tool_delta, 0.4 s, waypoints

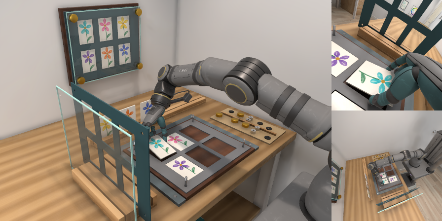R -20 471 705, 15 95 -27, -72 -8 -68, 41, tips 12 2 104, 13 74 105, 5 38 53. Base. Camera 511, 1 45 89, 100 -2 0

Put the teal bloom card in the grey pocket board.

R502498506500501501485t500512500i501488500m500500500 B500500500
